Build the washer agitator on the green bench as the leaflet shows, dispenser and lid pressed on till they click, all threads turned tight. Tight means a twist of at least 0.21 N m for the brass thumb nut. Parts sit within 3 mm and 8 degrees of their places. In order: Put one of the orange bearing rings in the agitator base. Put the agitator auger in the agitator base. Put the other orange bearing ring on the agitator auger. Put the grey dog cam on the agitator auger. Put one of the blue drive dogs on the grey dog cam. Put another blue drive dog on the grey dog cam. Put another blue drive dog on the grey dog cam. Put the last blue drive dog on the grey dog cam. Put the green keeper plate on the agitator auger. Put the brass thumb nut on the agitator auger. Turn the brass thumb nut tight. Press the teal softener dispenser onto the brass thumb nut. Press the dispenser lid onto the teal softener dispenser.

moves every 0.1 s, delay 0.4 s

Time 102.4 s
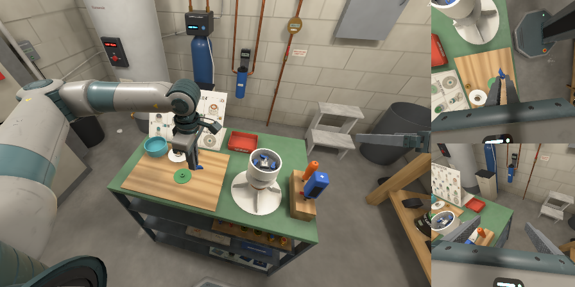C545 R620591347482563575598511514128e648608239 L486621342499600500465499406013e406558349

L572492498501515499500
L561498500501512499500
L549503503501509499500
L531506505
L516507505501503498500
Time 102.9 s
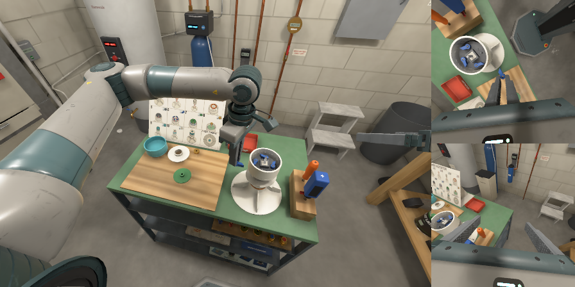C545 R620589346482563575598511514128e648608239 L521613341499600499438499421013e441553356

L505505503
hold
hold
hold
hold
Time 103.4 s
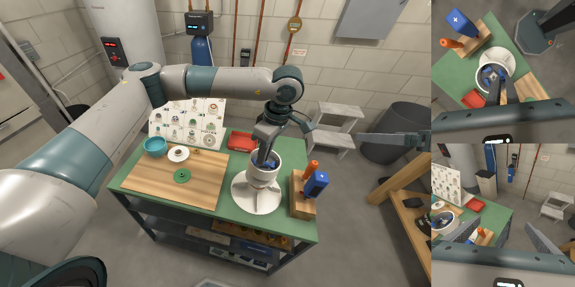C545 R619589347482563575598511514128e648608239 L538615343500600500430500428013e454554355

hold
L498500500
L497500499
hold
L498499499
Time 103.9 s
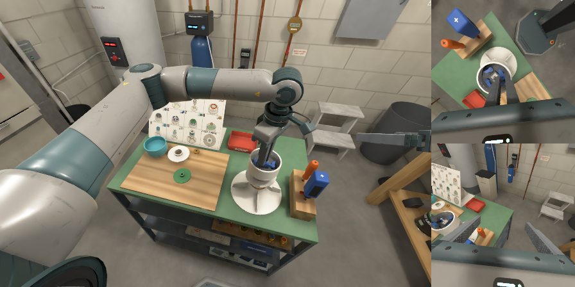C545 R619589347482563575598511514128e648608239 L538615343500600500430500429013e454554355

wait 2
L499500499
L499503499
L499507499500501500500
L499510500
L499511500
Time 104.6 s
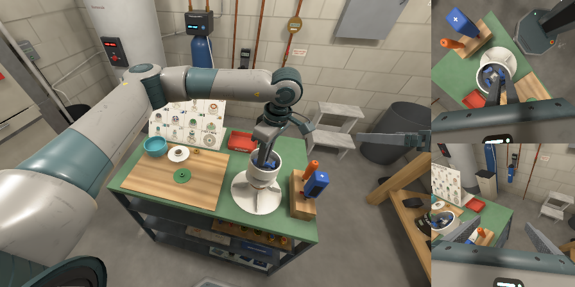C545 R619589347482563575598511514128e648608239 L538615343500600500430500428013e454555355

L499511499
L499510498
L498509498
L498508499
L498507499
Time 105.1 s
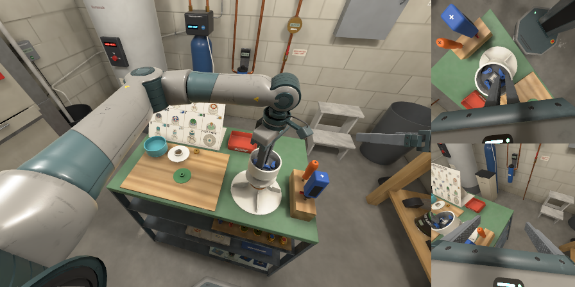C545 R619589347482563575598511514128e648608239 L538620343500600500429500429013e454557355

L498505499
L499503499
L499501499
hold
hold
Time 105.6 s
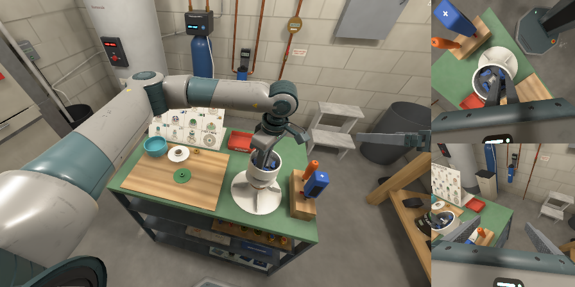C545 R619589347482563575598511514128e648608239 L538623343500600500429500429013e454560355

hold
hold
L499499499500500500510
L499499500500500500504
hold
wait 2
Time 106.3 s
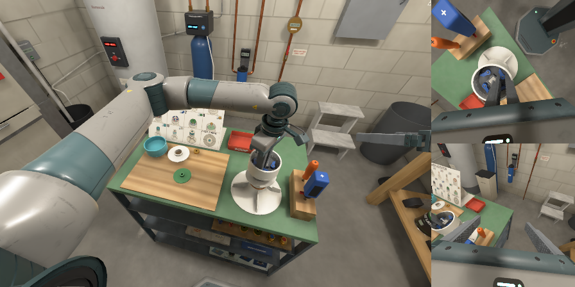C545 R619589347482563575598511514128e648608239 L538624343500600500430500429013e454560355

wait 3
L499496500
L499491500
L499483500
L497476501500499500500
L487471503501495499500
L474471507503489498500
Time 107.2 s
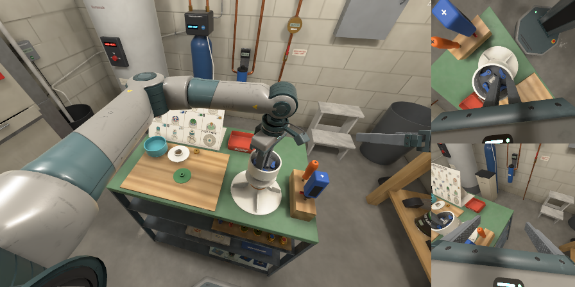C545 R619589347482563575598511514128e648608239 L538623343500600500429500429017e454559355

L456483512506480496500
L441499515508472494523
L431515517509464491500
L428524518510458488500
L427530518510454485500
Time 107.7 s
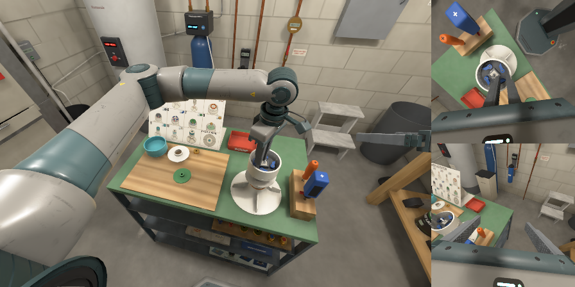C545 R619589347482563575598511515128e648608239 L533613345501600503435503424017e445553356

L428533518510451482500
L429536517509450479500
L430539517508450476500e410541452
L432542517507452474500e414539443
L434544516506454472500e418534435
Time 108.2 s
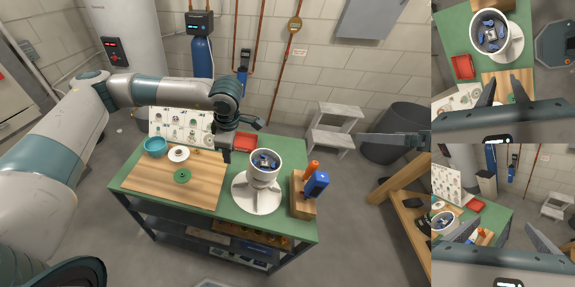C545 R620589346482563575598511515128e648608239 L504621353511597521490522403040e409563350

L438548515505459473500
L444549513504465475500
L455547511503473479500
L468543508502481484500
L481534504502488489500
